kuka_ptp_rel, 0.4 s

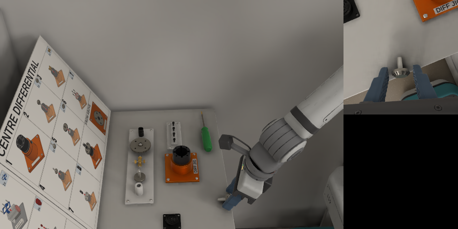R joints -17 2 132 -26 29 54, 472 76 22, 38 -11 -92, -28 -96 0, 37. Torso joints 250. Base. Camera 595 675 794, 1 -76 -65, -100 0 -2

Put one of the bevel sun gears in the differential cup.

PTP_REL {A1 0.00, A2 -0.30, A3 -0.21, A4 0.39, A5 0.45, A6 -0.45}
GRIP(21.9)
